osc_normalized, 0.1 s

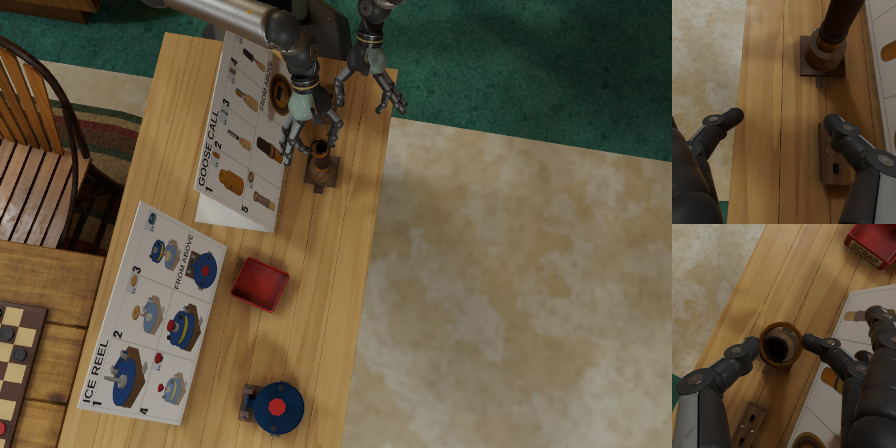R 712 57 181, 56 10 -82, 22 -98 3, 35, tips 0 -30 145, 23 78 145, 0 23 147, -23 77 146. L 590 173 112, 65 -17 -74, -31 -95 -5, 75, tips 0 47 145, 23 -102 129, 0 -46 147, -23 -102 129. Base. Camera 1310 -23 1650, -27 6 -96, 12 99 3

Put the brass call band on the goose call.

[-0.006, 0.021, -0.010, 0.000, 0.000, 0.000, 0.67, 0.000, 0.000, 0.000, 0.000, 0.000, 0.000, 0.000, 0.000, 0.000, 0.000, 0.000, 0.000, 0.000, 0.000, 0.000, 0.000, 0.000, 0.000, -0.19, 0.000, 0.000, 0.000, 0.000, 0.000, 0.000, 0.000, 0.000, 0.000, 0.000, 0.000, 0.000, 0.000, 0.000, 0.000]
